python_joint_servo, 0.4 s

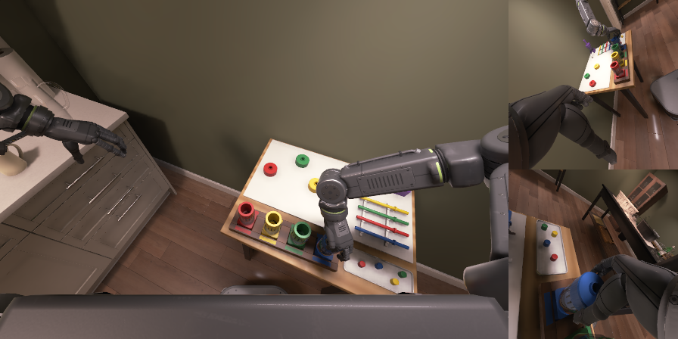R joints 87 45 -131 117 98 -76 -133, 279 -232 971, 1 1 -100, -94 -35 -1, 67, tips 12 0 104, 20 79 105, 5 79 105, -9 34 56, -19 34 49. L joints -48 98 40 95 130 -68 -74, 437 391 1168, 0 1 -100, -26 97 1, 81, tips 13 10 103, 18 -89 104, 3 -90 105, -11 -90 102, -24 -88 86. Torso joints 900. Base. Head 0 55. Camera 125 1 1559, 57 0 -82, 0 -100 0
right.servo_j([1.522, 0.785, -2.279, 2.051, 1.702, -1.327, -2.324])
right.gripper.move(0.067)
right.move_thumb(0.012, 0.000, 0.104)
right.move_index(0.020, 0.079, 0.105)
right.move_middle(0.005, 0.079, 0.105)
right.move_ring(-0.009, 0.034, 0.056)
right.move_little(-0.019, 0.034, 0.049)
left.servo_j([-0.834, 1.716, 0.704, 1.664, 2.270, -1.184, -1.287])
left.gripper.move(0.081)
left.move_thumb(0.013, 0.010, 0.103)
left.move_index(0.018, -0.089, 0.104)
left.move_middle(0.003, -0.090, 0.105)
left.move_ring(-0.011, -0.090, 0.102)
left.move_little(-0.024, -0.088, 0.086)
torso.move(0.900)
base.move(0.000, 0.000, 0.000)
head.move(0.000, 0.960)

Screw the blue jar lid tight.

right.servo_j([1.519, 0.788, -2.276, 2.047, 1.709, -1.323, -2.315])
right.gripper.move(0.053)
right.move_thumb(0.013, 0.008, 0.104)
right.move_index(0.020, 0.072, 0.105)
right.move_middle(0.005, 0.071, 0.105)
right.move_little(-0.018, 0.033, 0.050)
left.servo_j([-0.834, 1.716, 0.704, 1.665, 2.269, -1.184, -1.286])
